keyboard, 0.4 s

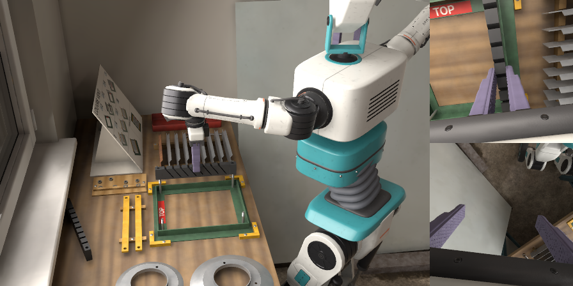R 458 724 1814, 0 100 0, -68 0 -74, 128. L -72 1031 1544, 0 100 0, -13 0 99, 18. Base. Camera 1135, 0 52 85, 100 1 0

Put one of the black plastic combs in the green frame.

L> a2 f15 w1 k1 l2 x18
